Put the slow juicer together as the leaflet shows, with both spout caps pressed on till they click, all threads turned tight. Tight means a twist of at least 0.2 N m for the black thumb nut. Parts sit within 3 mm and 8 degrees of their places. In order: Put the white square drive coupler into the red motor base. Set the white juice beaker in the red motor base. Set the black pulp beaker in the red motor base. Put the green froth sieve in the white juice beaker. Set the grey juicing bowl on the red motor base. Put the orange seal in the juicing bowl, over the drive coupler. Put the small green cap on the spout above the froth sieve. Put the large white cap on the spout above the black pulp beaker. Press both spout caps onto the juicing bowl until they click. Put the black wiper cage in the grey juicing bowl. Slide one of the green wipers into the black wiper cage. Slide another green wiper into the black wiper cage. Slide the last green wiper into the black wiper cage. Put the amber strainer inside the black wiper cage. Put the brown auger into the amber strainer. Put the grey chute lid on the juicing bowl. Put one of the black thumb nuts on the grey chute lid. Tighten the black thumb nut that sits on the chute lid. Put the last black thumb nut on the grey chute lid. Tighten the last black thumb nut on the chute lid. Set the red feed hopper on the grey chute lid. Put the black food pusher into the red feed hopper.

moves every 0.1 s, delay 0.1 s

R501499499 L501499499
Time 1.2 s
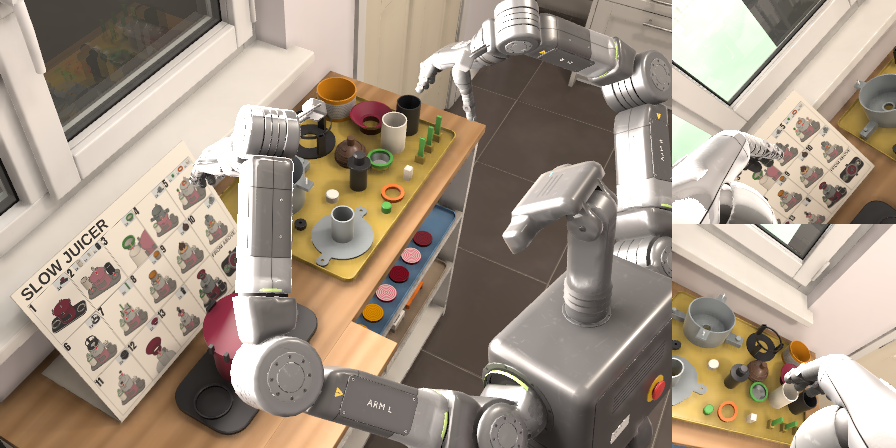C548 R552708515500600500431500572096t515488623i521606624m504606625r487607622l472604602e636697514 L463702448500600500569500428096t515512623i521394624m504394625r487393622l472396602e483699366

R502495499 L502495499e498502504
R503487498501500501500e495498502 L503486498501500501500e496503510
R503477497e492494502 L504477497e496499514
R503472497e490489500 L503471497e499493517
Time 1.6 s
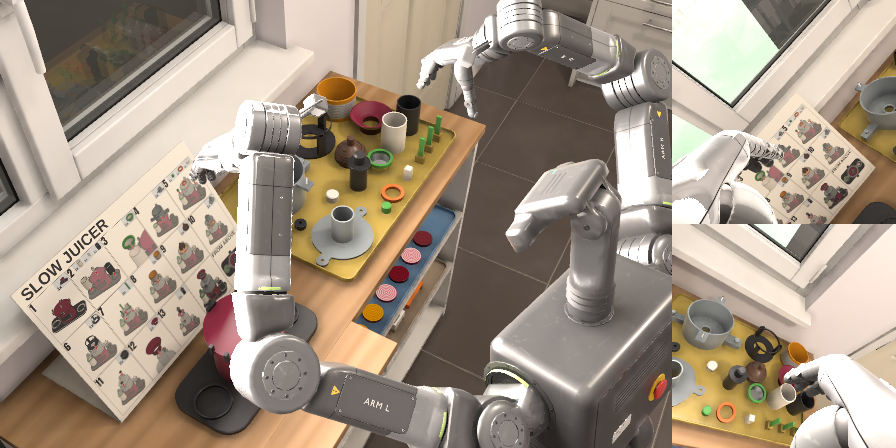C548 R552705514500600501431499572096t515488623i521606624m504606625r487607622l472604602e636696514 L464699448499600501569501428096t515512623i521394624m504394625r487393622l472396602e482700368

R502471498e493483497 L502471498e502489517
R501477499e495484497 L501477499e502489513
R500480501e497484497 L500480501e503488510
R500482501e498484497 L500482501e503488510
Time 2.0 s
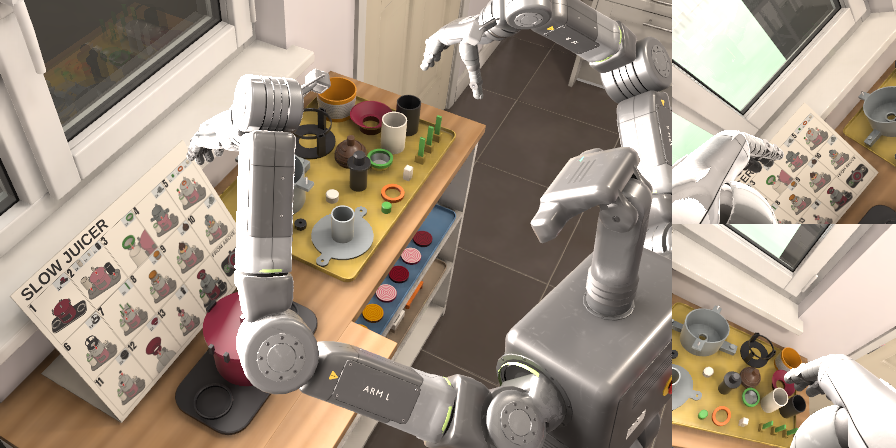C548 R553694514499600501431499572096t515488623i521606624m504606625r487607622l472604602e633691513 L464688447499600501569501428096t515512623i521394624m504394625r487393622l472396602e483696374

R500482501e497485497 L500482501e503490512
R499483501500500500500e497486498 L499484501e503492513
R499490501e498490500 L499490501499500500500e502497512
R499498501499500499500e498497501 L499498501e500503510
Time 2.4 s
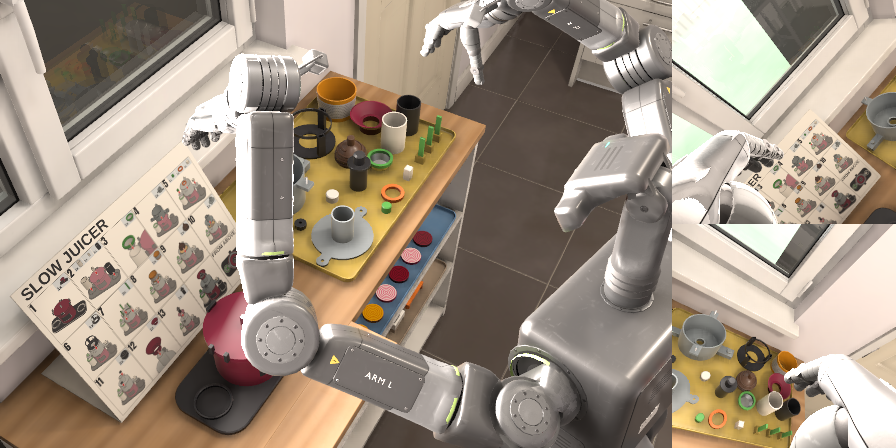C548 R552687514500600500431500572096t515488623i521606624m504606625r487607622l472604602e633684512 L464681448500600501569501428096t515512623i521394624m504394625r487393622l472396602e484692378

hold
hold
hold
hold
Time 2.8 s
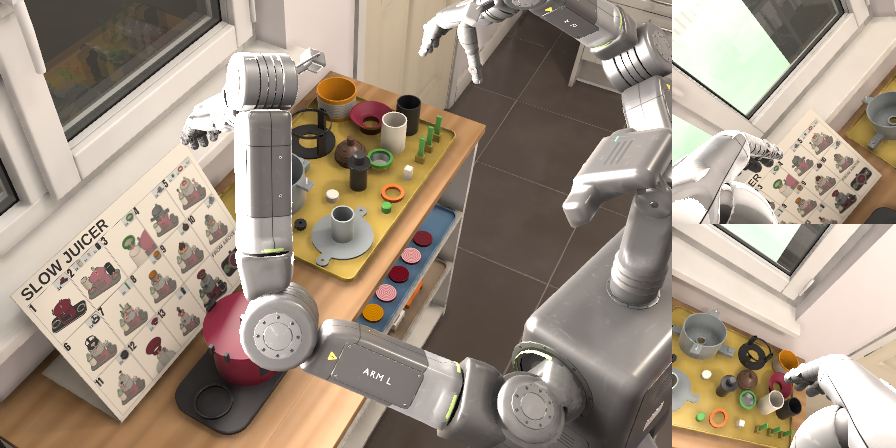C548 R551688515501600499431501572096t515488623i521606624m504606625r487607622l472604602e632684512 L463682448500600500569500428096t515512623i521394624m504394625r487393622l472396602e484693380

hold
B501500506
B504500516
B508499530
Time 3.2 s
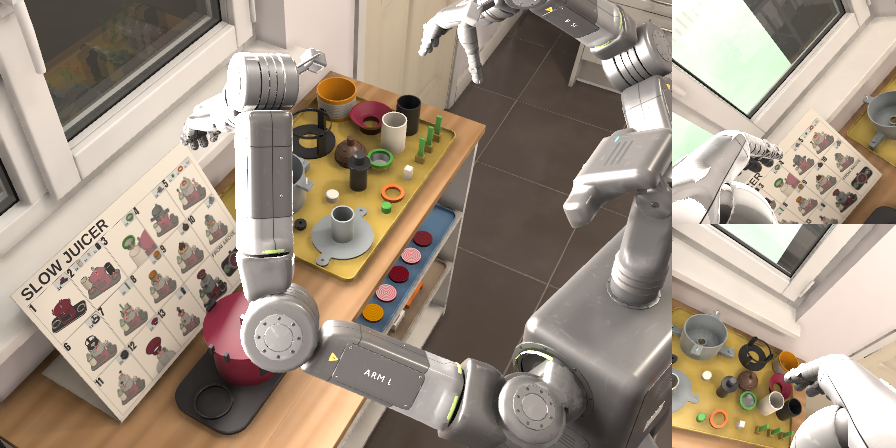C548 R551688514500600500430501572096t515488623i521606624m504606625r487607622l472604602e631683512 L463681447500600500570500428096t515512623i521394624m504394625r487393622l472396602e484693380

B512499543
B514499554
B517499564
B519498570
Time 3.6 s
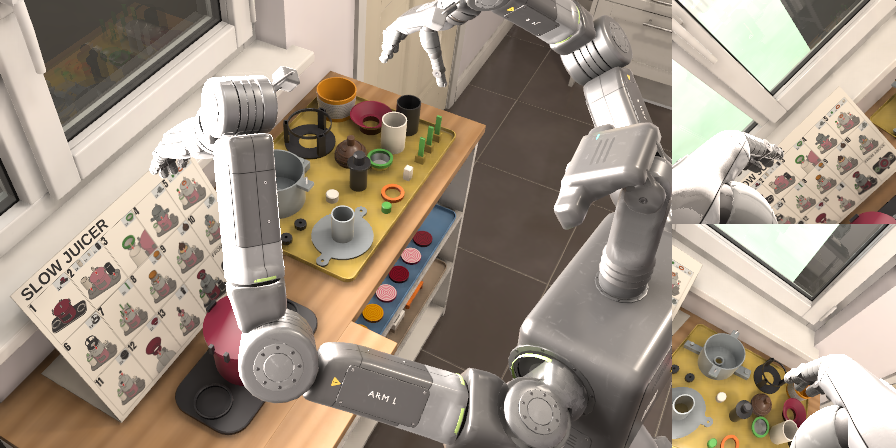C548 R531688510501600499421501562096t515488623i521606624m504606625r487607622l472604602e615683517 L453682432500600500578500438096t515512623i521394624m504394625r487393622l472396602e483693369

B520499576
B521499580
B521499581
B521499579
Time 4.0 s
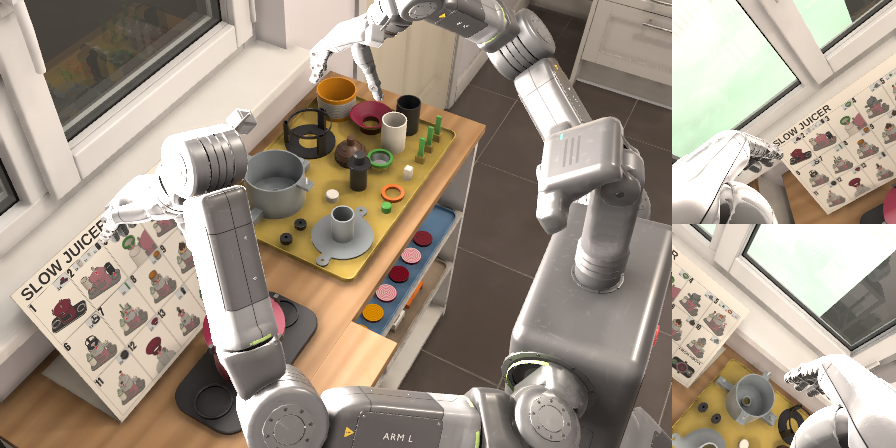C548 R502688497501600500410501543096t515488623i521606624m504606625r487607622l472604602e582683522 L443682403500600500590500457096t515512623i521394624m504394625r487393622l472396602e485693349

B520499575
B518499569
B516499561
B513499551
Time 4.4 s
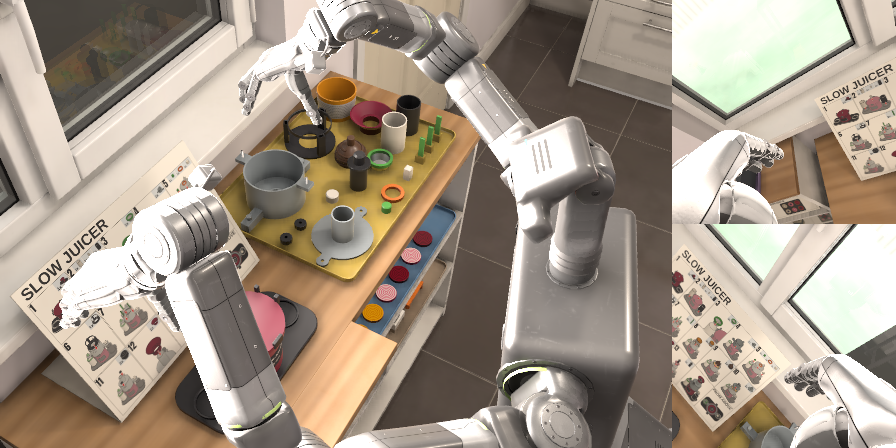C548 R477688478501600500403501523096t515488623i521606624m504606625r487607622l472604602e549683520 L439682374500600500597500477096t515512623i521394624m504394625r487393622l472396602e492693330

B510499540
B507499527
L502498501500500500500 B504500513
hold
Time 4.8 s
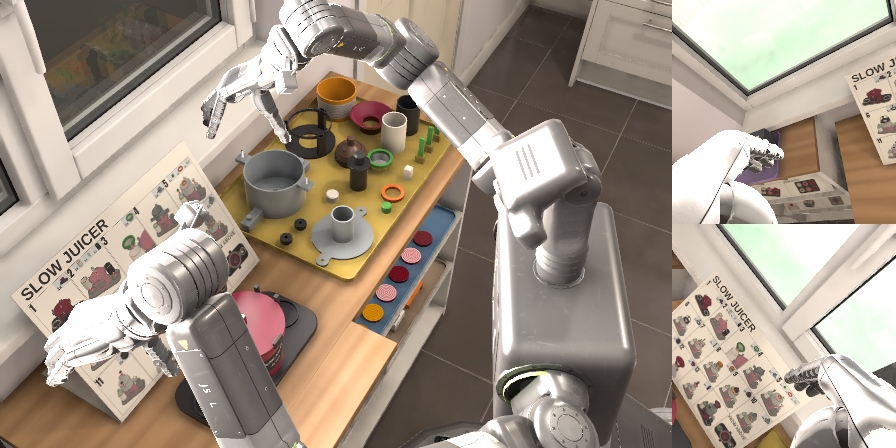C548 R466688467501600500401501513096t515488623i521606624m504606625r487607622l472604602e531683515 L439682359500600500599500487096t515512623i521394624m504394625r487393622l472396602e497693320

hold
hold
hold
hold
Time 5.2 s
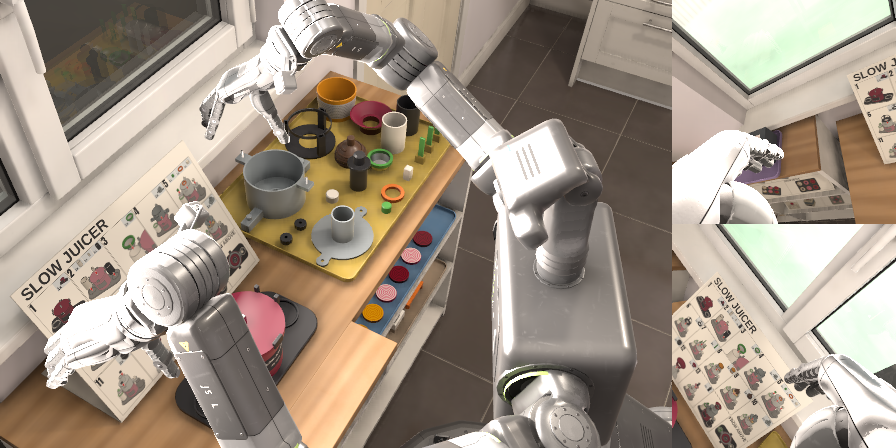C548 R466687466501600500401501513096t515488623i521606624m504606625r487607622l472604602e530683515 L439681359500600500599500487096t515512623i521394624m504394625r487393622l472396602e498693319

hold
hold
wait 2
Lr500504501
Li501500500m501500500r500524499l501512505
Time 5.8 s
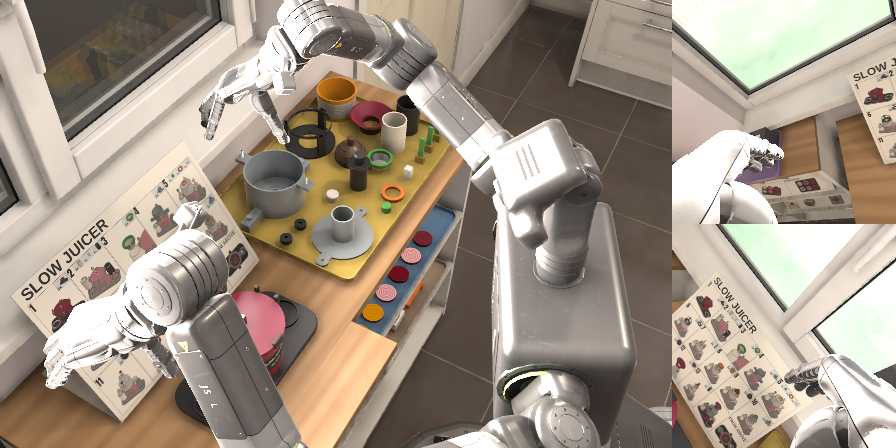C548 R466688467501600500401501513096t515488623i521606624m504606625r487607622l472604602e530683515 L439681359500600500599500487096t515512623i521394624m504394625r487393622l472396602e498693319

Li502500500m502500500r501557481l504543504
Li502500500r502559455l507562480
Lr503536450l505548456
Lr501510468l502520458
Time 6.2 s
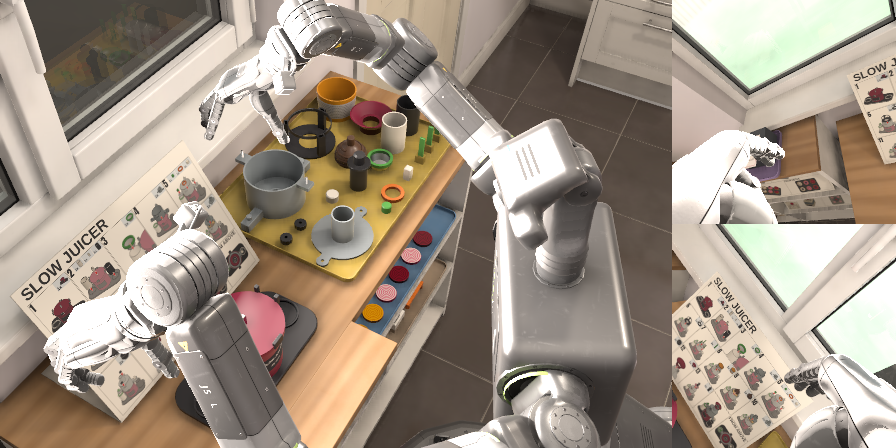C548 R466688467501600500401501513096t515488623i521606624m504606625r487607622l472604602e530683515 L439681359500600500599500487096t515512623i523395624m506394625r489451601l476442604e498693319

Ll500501477
Lr500500498l501500495
Lr500500498l501500498
R501500499499500500500 Ll501500498
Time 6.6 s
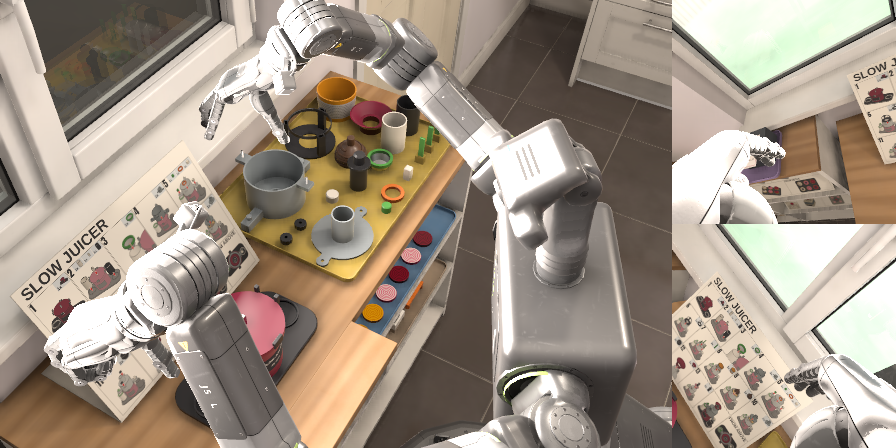C548 R466688467501600500401501513096t515488623i521606624m504606625r487607622l472604602e530683515 L439681359500600500599500487096t515512623i523394624m506394625r490461569l479462562e498693319

R501500497497499500500 Lr500500498
R501502494495499500500
R500503490492498500500e501503503 Lr500499499
R500504486489498500500e503503505 Lr500499499
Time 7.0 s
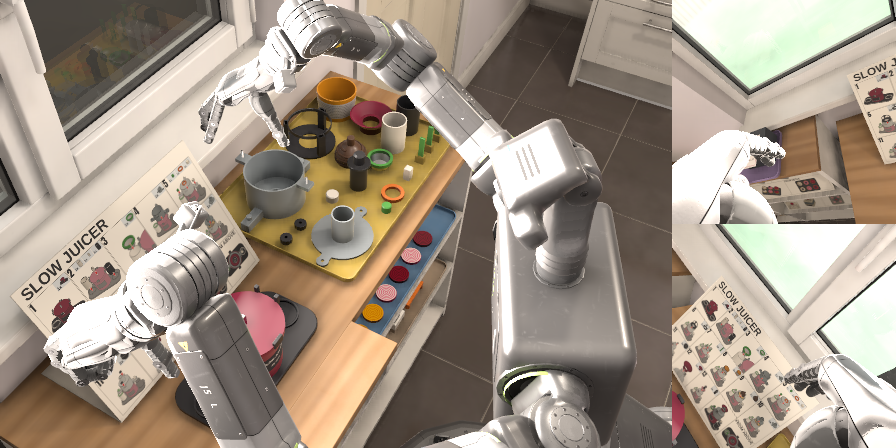C548 R466688465501600495401502512096t515488623i521606624m504606625r487607622l472604602e530684515 L439681359500600500599500487096t515512623i523394624m506394625r490461567l479461560e498693319

R502503483486497500500e503505506
R503503480483497499500e504508508
R504502477479497498500e503509508
R505500475476498497500e505508509
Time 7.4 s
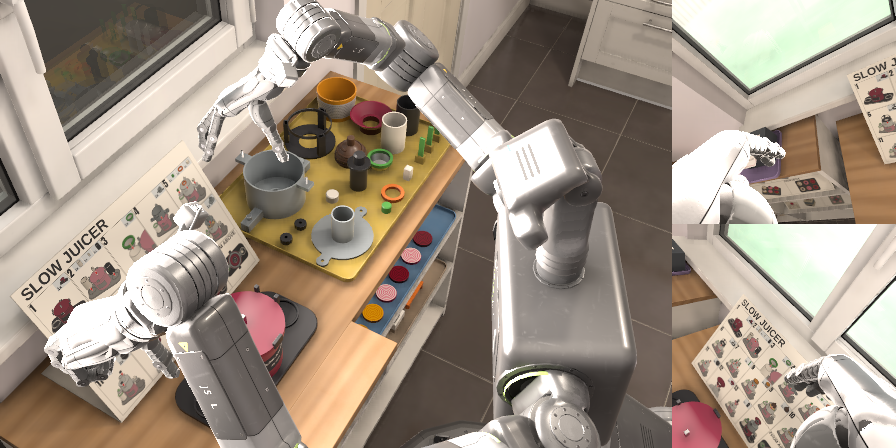C548 R466690456503597475400504507096t515488623i521606624m504606625r487607622l472604602e531686517 L439682359500600500599500487096t515512623i523394624m506394625r490460566l479461560e498693319

R507498472473498496500e505511510
R510494472471499494500e505512510
R512489471467500492500e506513511
R513483473464500490500e508512512
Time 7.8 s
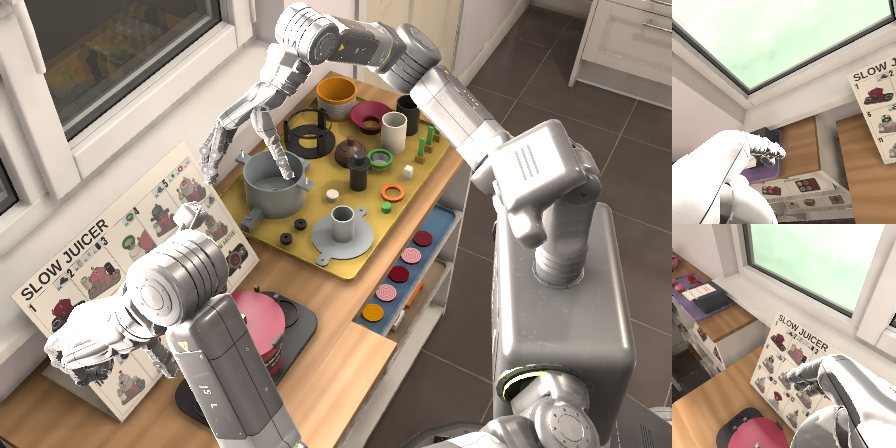C548 R469688444509580441401513502096t515488623i521606624m504606625r487607622l472604602e533690521 L439682359500600500599500487096t515512623i523394624m506394625r490460566l479461560e498693319

R514477476461501488500e509514513
R515470482460502486500e511515514
R516464488458503484500e514514515
R516459497457503483500e518512516
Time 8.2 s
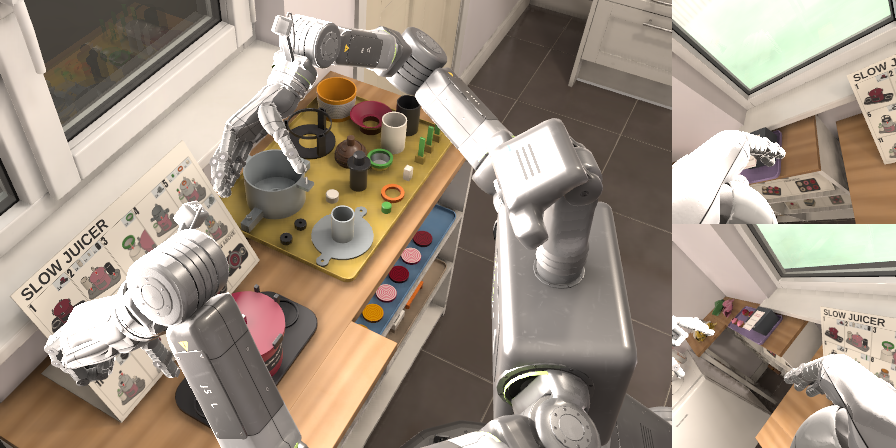C548 R475677433518535408405529492096t515488623i521606624m504606625r487607622l472604602e537695526 L439681359500600500599500487096t515512623i523394624m506394625r490460566l479461560e498693319

R515454506455503481500e522511517
R513453517455504480500e522512516
R509453527454505478500e524513516
R505457537453505476500e526512515
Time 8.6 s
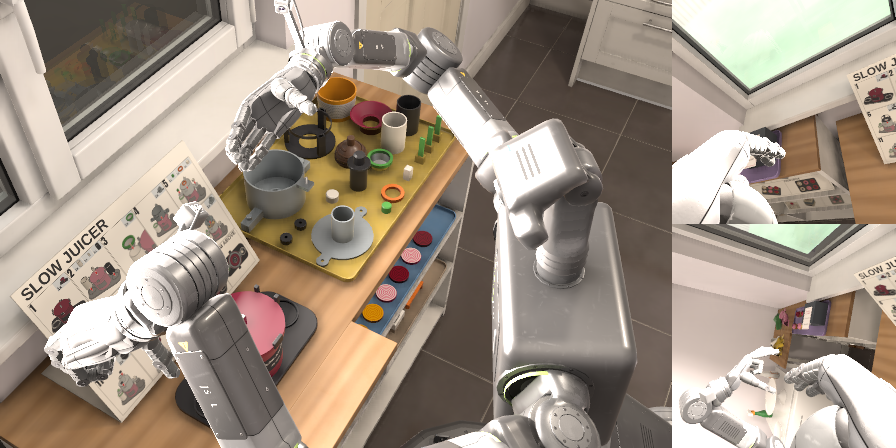C548 R480656437513470405414543474096t515488623i521606624m504606625r487607622l472604602e545699533 L439682359500600500599500487096t515512623i523394624m506394625r490460566l479461560e498693319

R500464546452506474500e528513515
R494473555452507473500e528513513
R490484562452508472500
R488495568453510471500
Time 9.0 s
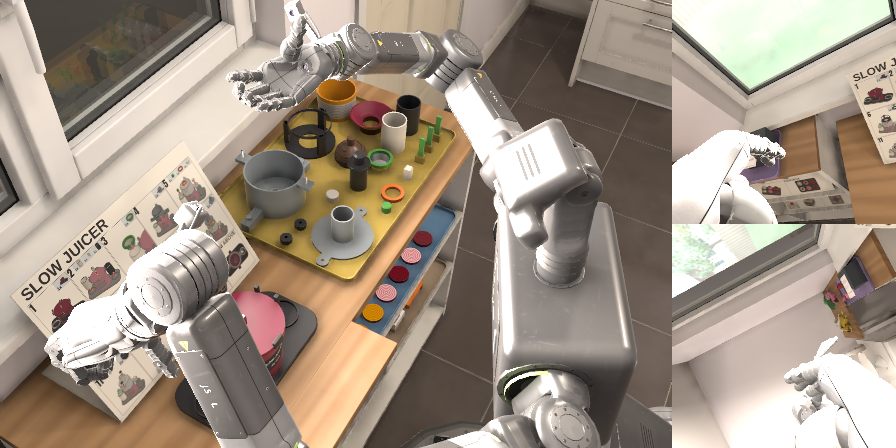C548 R477641458484418445427547450096t515488623i521606624m504606625r487607622l472604602e556704539 L439681359500600500599500487096t515512623i523394624m506394625r490460566l479461560e498693319

R489507570453511470500e528511509
R491517570453512471500
R493530566456512471500
R499539561459513470500
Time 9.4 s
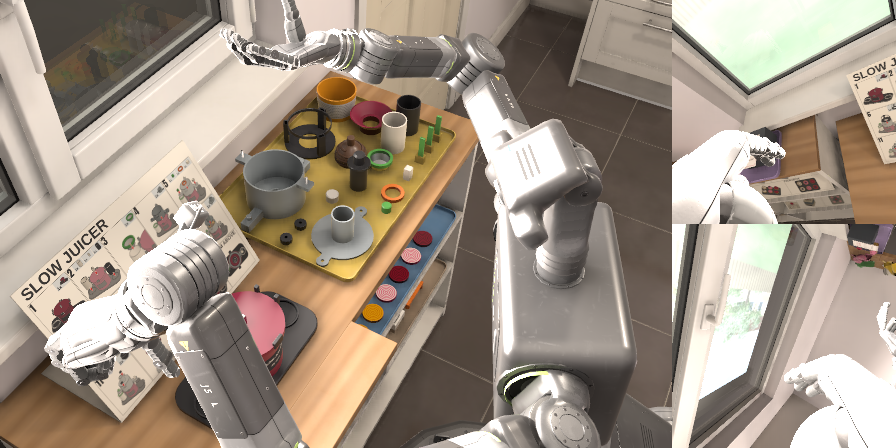C548 R471646489444417509436536432096t515488623i521606624m504606625r487607622l472604602e568709543 L439682359500600500599500487096t515512623i523394624m506394625r490460566l479461560e497693320

R505550552462513469500
R512560543465514468500
R518566537467514468500
R525567534468514467500
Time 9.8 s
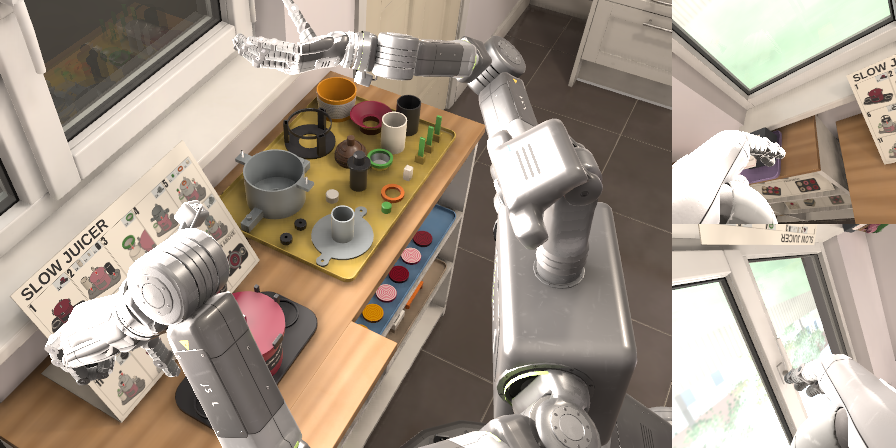C548 R473669512424464554436527428096t515488623i521606624m504606625r487607622l472604602e578711544 L439681360500600500599500487096t515512623i523394624m506394625r490460566l479461560e498693320

R531566532468514468500
R537563532467515470500
R540557532466515473500
R542548530465516476500e529505497
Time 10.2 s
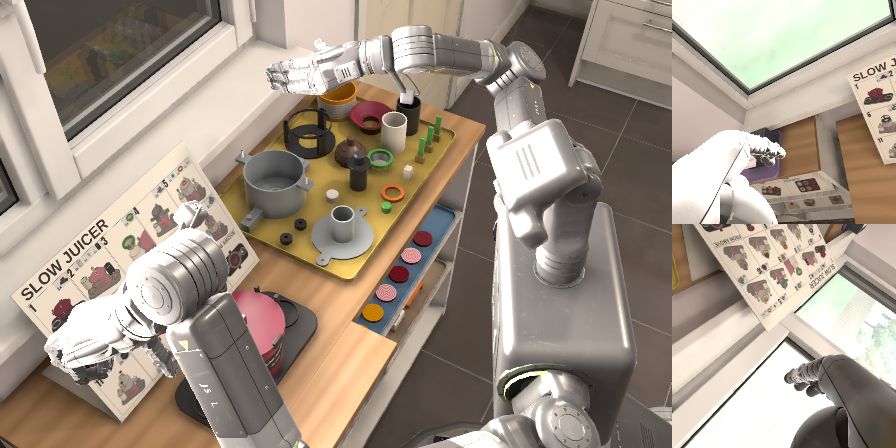C548 R486699526434525571433522430096t515488623i521606624m504606625r487607622l472604602e589714544 L439681360500600500599500487096t515512623i523394624m506394625r490460566l479461560e497693320

R544540525465516479500e531501495 Le502499499
R545533520466516481500e531499494 Le502499499
R544527514468516483500e528500493
R542520509471515485500
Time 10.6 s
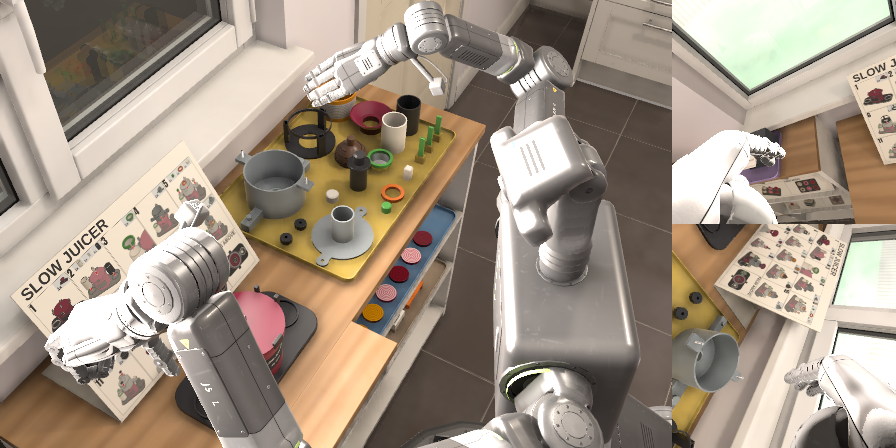C548 R505717536463573558423511438096t515488623i521606624m504606625r487607622l472604602e602716542 L439681360500600500599500487096t515512623i523394624m506394625r490460566l479461560e498692319

R539514505473513487500
R536508502475511489500
R534505499477510490500
R530502497481509492500e519497492
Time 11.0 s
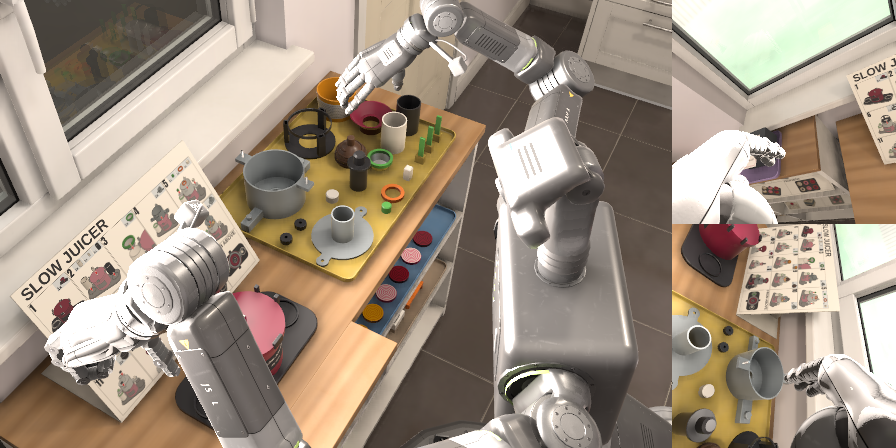C548 R522724537486594530414503450096t515488623i521606624m504606625r487607622l472604602e612716539 L439681360500600500599500487096t515512623i523394624m506394625r490460566l479461560e498692319

R526500496483508493500e518495492
R522498496486506494500
R518496497488505496500
R514497497491504497500
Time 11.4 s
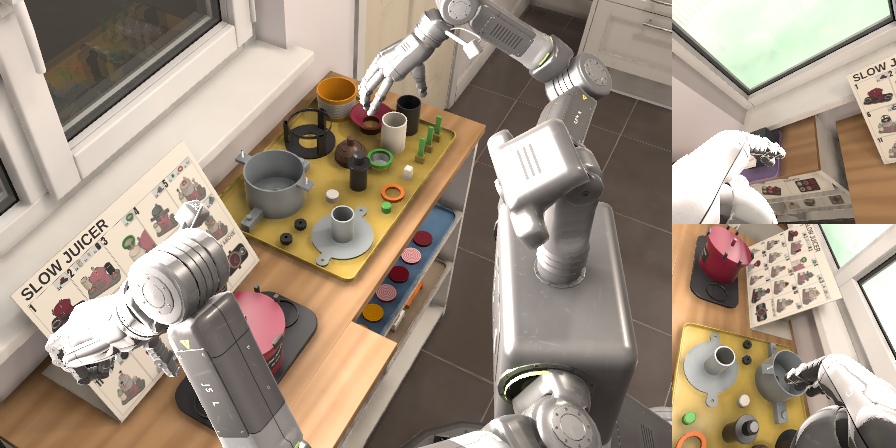C548 R532724535497600509409501458096t515488623i521606624m504606625r487607622l472604602e619715536 L439681360500600500599500487096t515512623i523394624m506394625r490460566l479461560e498693320

R510498497493503497500
R506498498496502498500
hold
R501498499
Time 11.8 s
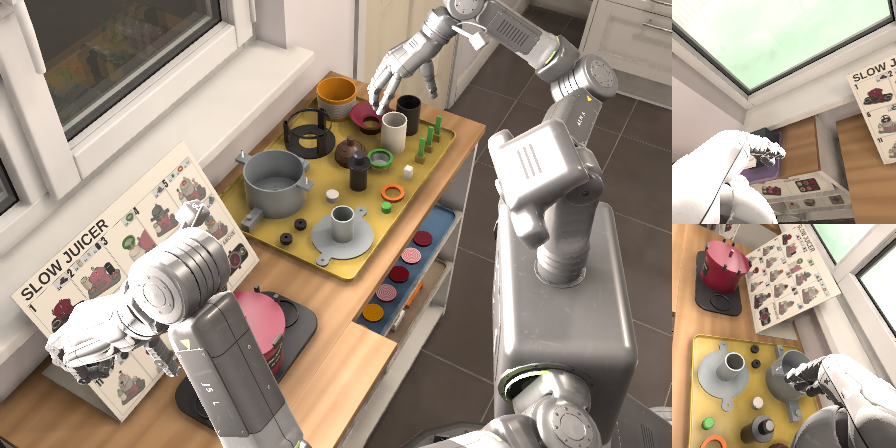C548 R536723534500600500408500462096t515488623i521606624m504606625r487607622l472604602e621715535 L439681360500600500599500487096t515512623i523394624m506394625r490460566l479461560e498693320

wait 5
R500498498
R500498497
hold
hold
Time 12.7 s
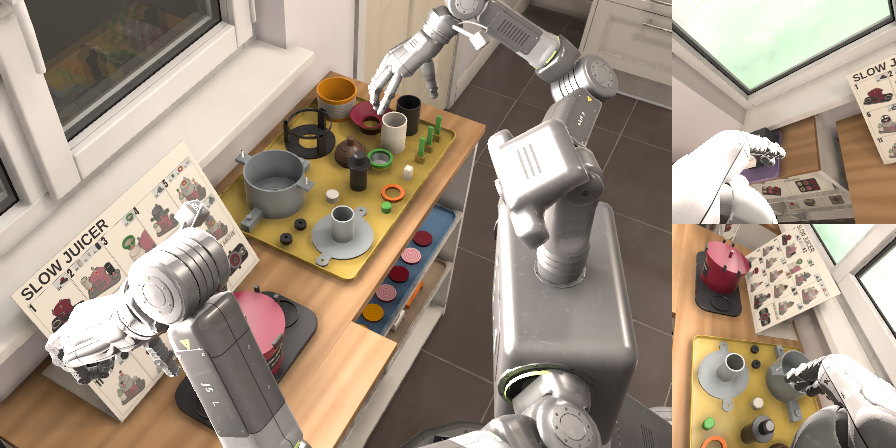C548 R536723534500600500408500462096t515488623i521606624m504606625r487607622l472604602e622715535 L439681360500600500599500487096t515512623i523394624m506394625r490460566l479461560e498693320

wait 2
Ri499500500m500491500r500498500
Ri497500500m500470494r500475500l501490505
R500499499i495500500m501448474r501445484l504460505
Ri495500500m502450454r502442458l507438483
Rm502472458r502464447l506450456
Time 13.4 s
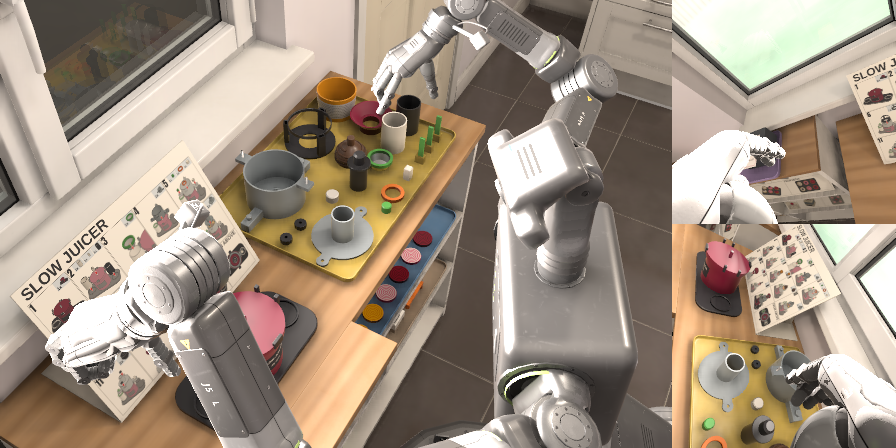C548 R536723534500600500408500462085t515488623i518605624m504572617r488576620l473588609e622715535 L439681360500600500599500487096t515512623i523394624m506394625r490460566l479461560e498693320

Rr501489464l503478457
Rr501499486l500498475
Rr500500496l500500494
Rr500500498l501500498
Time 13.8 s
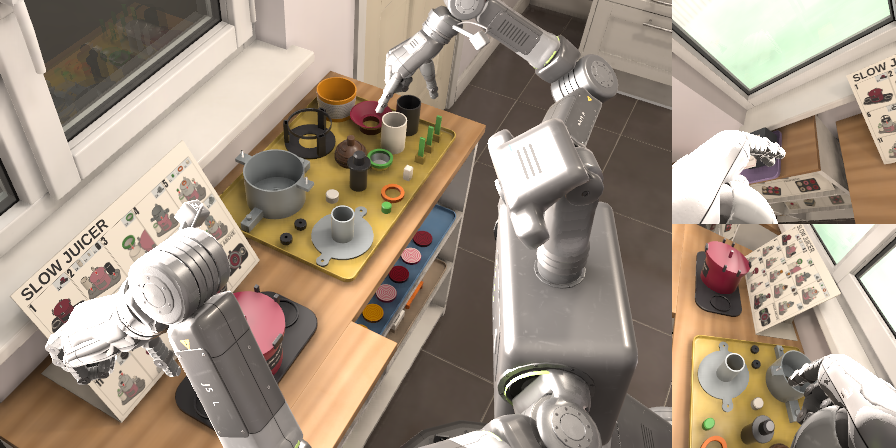C548 R536723534500600500408500462072t515488623i515605624m506544575r490540568l479539563e622715535 L439681360500600500599500487096t515512623i523394624m506394625r490460566l479461560e498693320

Rr500500499l501500498
hold
R500499499t500502501i500494502 Lt500498500i500505501m500502500
R500504502500497500500t500507502i500487502 L504499498500503500500t500493501i500510501m500507500
R500510505500494500500t500512501i500484501 L508498497500507500500t500488501i501514501m500512500e506497490
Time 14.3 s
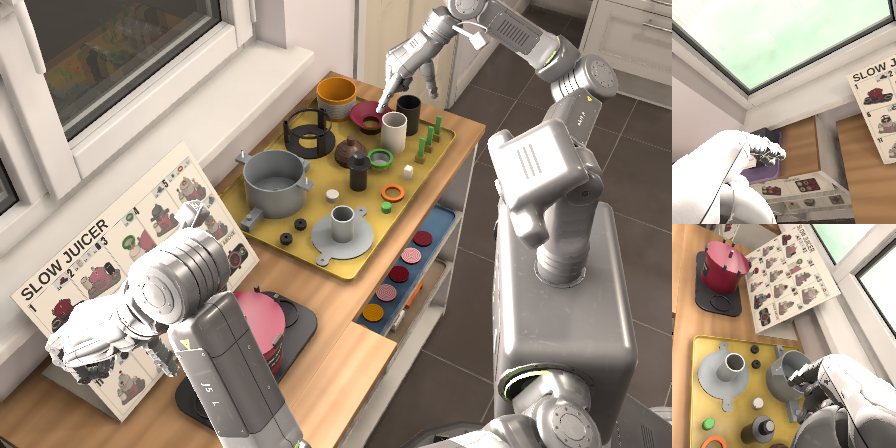C548 R536723534500600500408500461069t515489623i515602625m506544575r490540566l479538560e622715535 L439681360500600500599500487096t515511623i523398625m506395625r490460566l479461560e498693320

R502522508500490500500t500513501i500489500 L510500497500513500500t500486501i501512500m500512500e509497484
R504534510500486500500i500491500 L510503497500517500500t500488500i500511500m500512500e510498482
R506542511500483500500i500488500 L510507497501519500500t500489500i500511500m500512500e510501481
R506545512500482500500t500504499i500489500 L510509498501520500500t500487500i500512500m500512500e509504482
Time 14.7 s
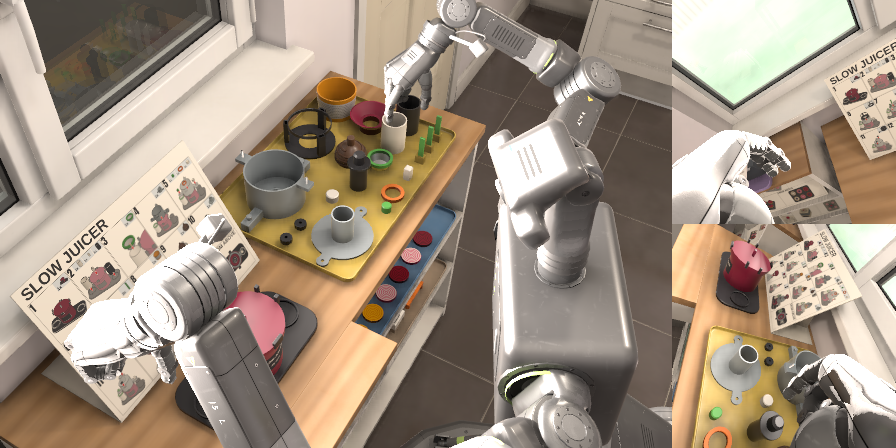C548 R537734538500600500415500447046t515504626i515585626m506544575r490540566l479538560e623716534 L443682359500600499595500468067t515495624i524414626m506411625r490460566l479461560e500692314

R507545512500482500500t500508499i500489499 L511510498501520500500t500488500i500512500m500512500
R506545511500482500500t500509500i500494500 L511511498500520500500t500489500i500510500m500512500
R506543511500482500500t500509500i500495500 L511511497500520499500t500491500m500507500
R505539510500482500500t500510500i500497500 L511511497500520499500t500498500i500503500m500505500
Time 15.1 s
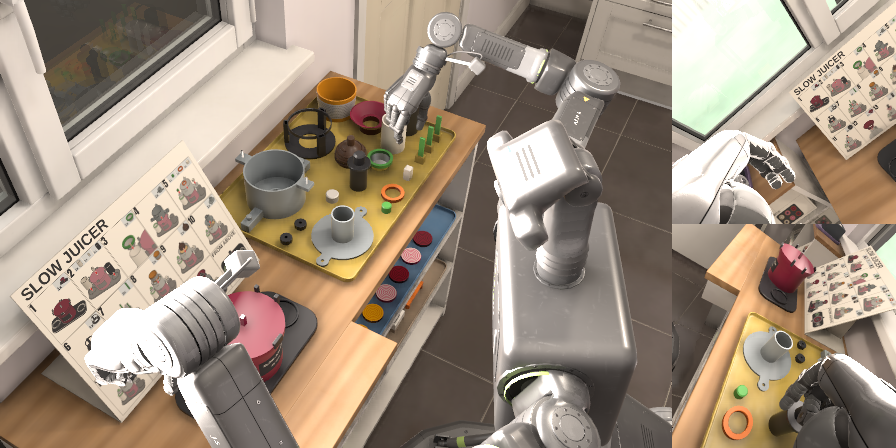C548 R540753543500600499431500427032t515512625i515573625m506544575r490540566l479538560e624718534 L448686359499600500582500443038t515480624i524429626m506426625r490460566l479461560e503695308

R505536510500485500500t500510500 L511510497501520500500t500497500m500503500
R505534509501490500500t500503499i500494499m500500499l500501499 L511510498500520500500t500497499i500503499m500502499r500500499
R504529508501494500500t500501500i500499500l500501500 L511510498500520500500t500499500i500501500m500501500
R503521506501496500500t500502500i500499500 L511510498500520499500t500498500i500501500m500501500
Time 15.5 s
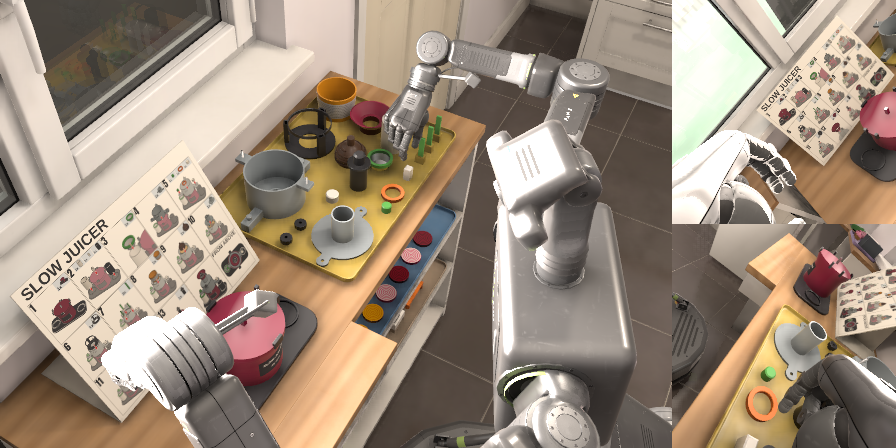C548 R542768547500600499446500416020t515520624i515568625m506544574r490540566l479539559e620718536 L452691358499600500563500422030t515476624i524432625m506430625r490460566l479461560e503700305

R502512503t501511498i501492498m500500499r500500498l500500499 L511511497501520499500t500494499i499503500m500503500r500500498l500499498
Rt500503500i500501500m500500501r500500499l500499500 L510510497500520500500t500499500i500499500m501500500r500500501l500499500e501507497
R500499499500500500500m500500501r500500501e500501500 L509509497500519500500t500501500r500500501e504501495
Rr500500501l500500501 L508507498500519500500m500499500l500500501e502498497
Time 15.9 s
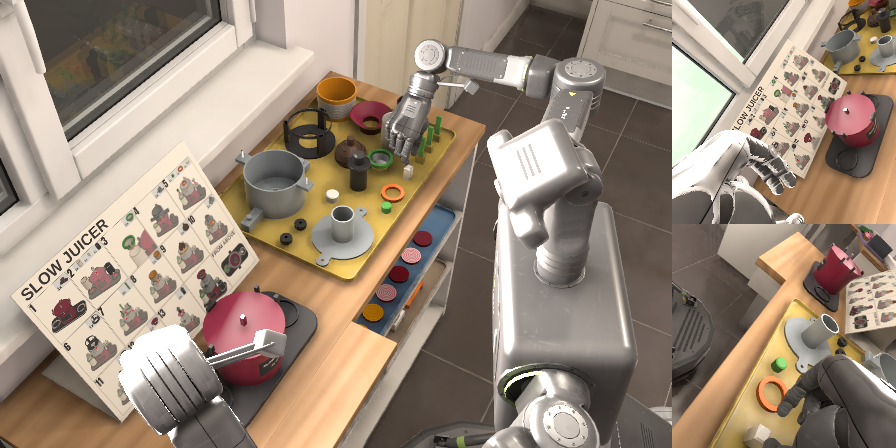C548 R542773548500600500448500415014t516526624i516566625m507544574r490540565l479539559e619718536 L457695358499600500538500408027t515473624i523432625m506431625r490460566l479460559e503704304

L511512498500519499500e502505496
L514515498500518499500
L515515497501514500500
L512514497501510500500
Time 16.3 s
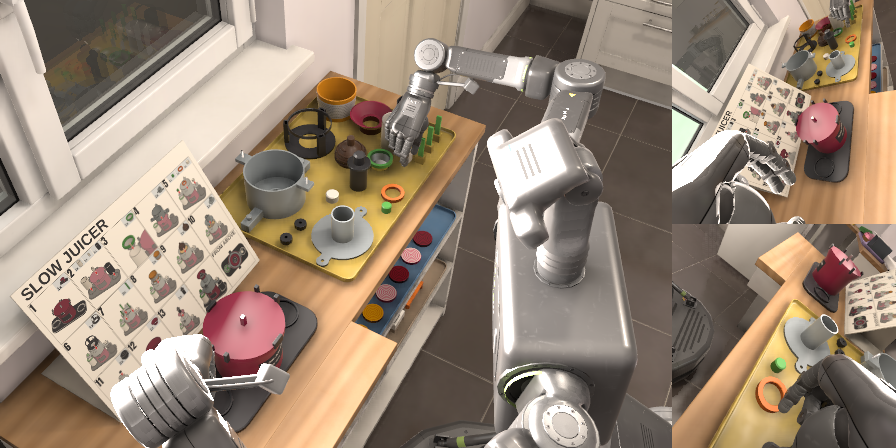C548 R542773548500600500448500415018t515524625i515569625m507544574r490540566l478539560e619719536 L461700357500600500513500401030t515475624i524431625m506431625r490460566l479461560e505706302

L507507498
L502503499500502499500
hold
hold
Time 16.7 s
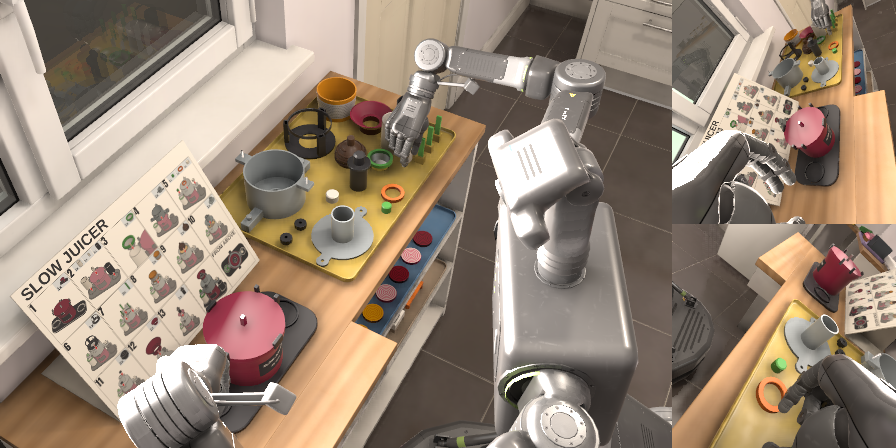C548 R542773548500600500448500415018t515524625i515570625m507544574r490540566l478539560e619719536 L464703357500600500507500400030t515475624i524431625m506431625r490460566l479461560e505709300

hold
hold
L500499498
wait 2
R496489504501500501500
R494479511502500503500
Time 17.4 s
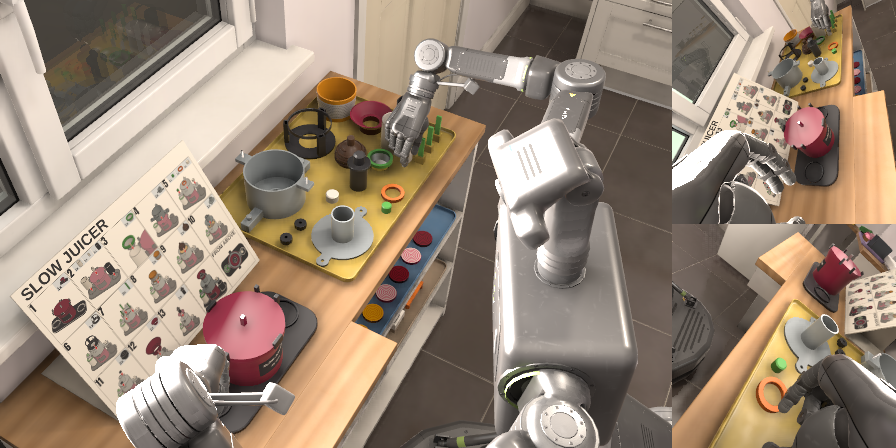C548 R542773548500600500448500415018t515524625i515570625m507544575r490540566l478539560e619719536 L464703357500600500507500400030t515475624i524431625m506431625r490460566l479461560e505709300

R500476523505501508500
R509481533507502511500
R513497533508503512500
R510513525508502511500
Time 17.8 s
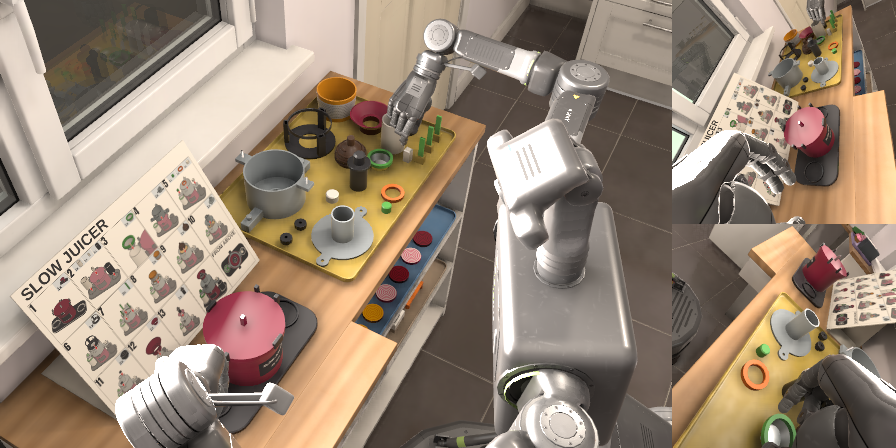C548 R543765559488599507446500416018t515524625i515570625m507544575r490540566l478539560e620719536 L464703357500600500507500400030t515475624i524431625m506431625r490460566l479461560e505709300

R504521511506501508500
R499519501503501505500
R498512496
R499504497501500501500
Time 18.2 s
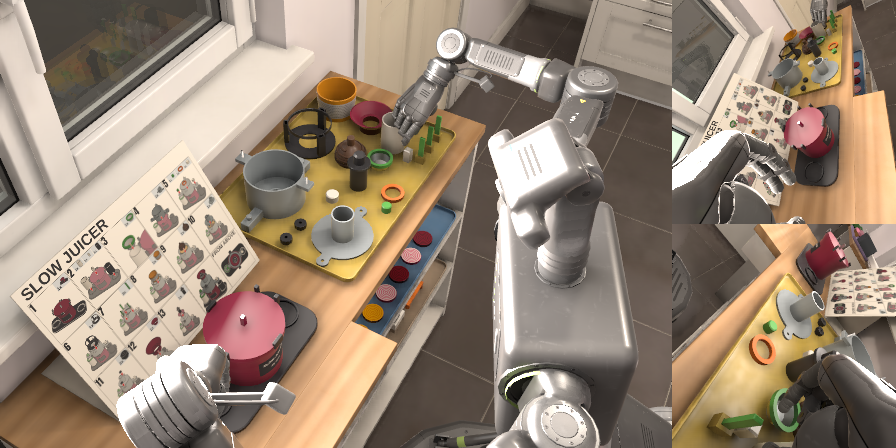C548 R544773564479597514445500417018t515524625i515570625m507544575r490540566l478539560e624721533 L464703357500600500507500400030t515475624i524431625m506431625r490460566l479461560e505709300

hold
hold
R500509499
R500518499
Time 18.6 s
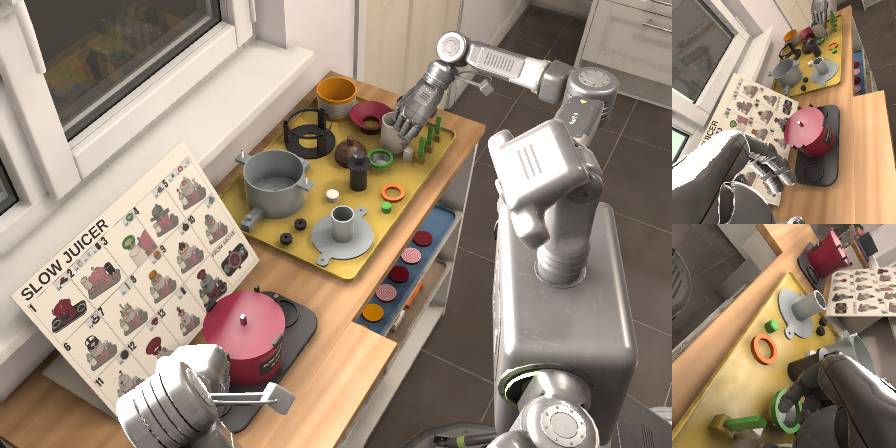C548 R544773563478597514445500417018t515524625i515570625m507544575r490540566l478539560e625721533 L464703357500600500507500400030t515475624i524431625m506431625r490460566l479461560e505709300

R500522499500501499500
R500518499
R500510499500500500500
hold
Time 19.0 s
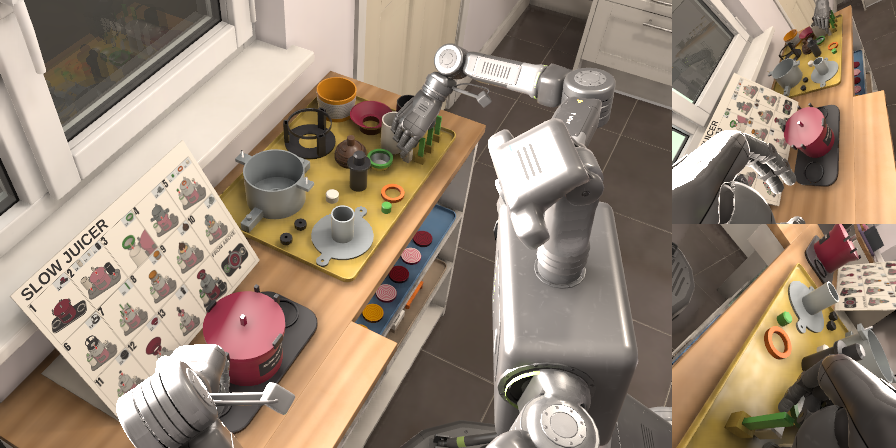C548 R544782563479597514444500417018t515524625i515570625m507544575r490540566l478539560e624722533 L464703357500600500507500400030t515475624i524431625m506431625r490460566l479461560e505709300

R500499499
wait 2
Rt500507500i500496500
R500499499500501500500
Rt500506500i500496500
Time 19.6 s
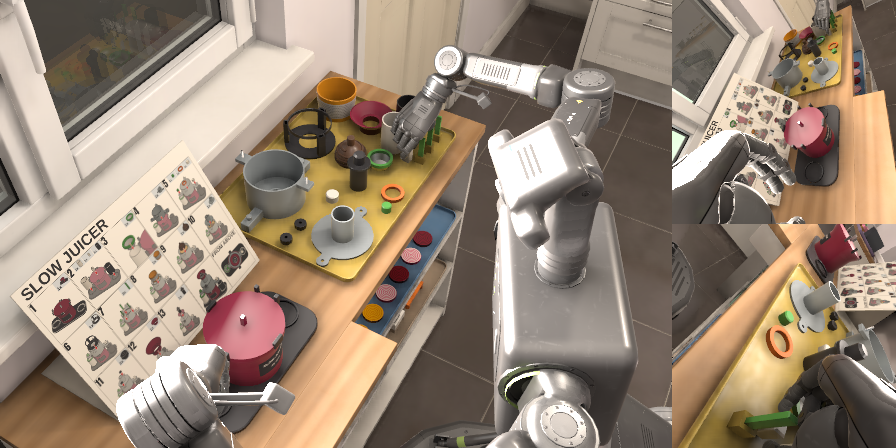C548 R544782563479597514444500417014t515527625i515568625m507544574r490540566l478539560e624722533 L464703357500600500507500400030t515475624i524431625m506431625r490460566l479461560e505709300

R500499499500500500500t500505500i500496500
Rt500505500i500496500
Rt500505500i500496500
Rt500505500i500496500
